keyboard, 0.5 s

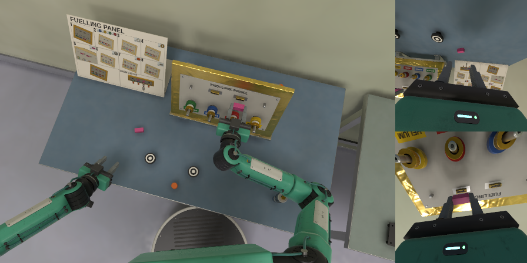R 145 1045 367, 25 30 92, -97 1 26, 38. L -336 1163 190, 30 71 64, -90 -1 43, 44. Base. Camera 1324, 0 97 26, 100 0 0

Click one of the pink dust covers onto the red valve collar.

R> d3 f8 w18 x10
